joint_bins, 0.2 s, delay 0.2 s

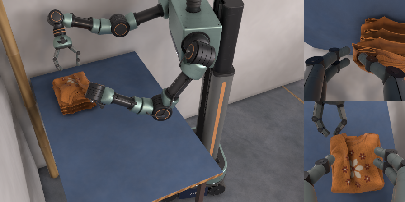R joints 69 -7 42 38 -113 5, 645 -30 206, -17 58 -79, 96 29 0, 70, tips 0 -44 145, 12 43 146, -12 43 146. L joints 25 0 96 52 -107 -141, 531 61 96, 4 -75 -66, 96 21 -18, 15, tips 0 16 145, 12 -15 147, -12 -15 146. Torso joints 647. Base. Camera 437 1337 1201, -11 -72 -68, -99 15 0

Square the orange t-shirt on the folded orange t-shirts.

128 128 128 128 128 128 142 128 128 128 128 128 128 128 128 128 128 136 129 136 128 129 29 128 128 128 128 128 128 128 128 128 128 128 128 128
